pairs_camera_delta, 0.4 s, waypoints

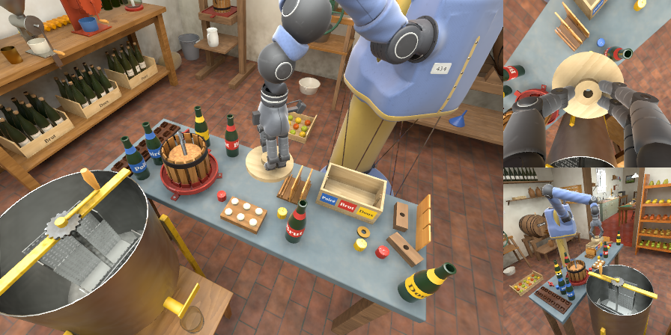R 51 -34 690, 0 67 74, 28 71 -64, 37, tips 0 -31 176, 15 28 177, -15 28 177. Base. Camera 824, 1 -66 -75

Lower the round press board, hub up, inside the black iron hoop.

position x=-136 y=-67 z=+48 rotation rx=+0.4 ry=-0.4 rz=+0.4 grip=-15 thumb thumb_x=+0 thumb_y=+14 thumb_z=-4 index index_x=+0 index_y=-10 index_z=-3 middle middle_x=+0 middle_y=-9 middle_z=-3 | base forward=+0 left=+0 turn_left=+0.0
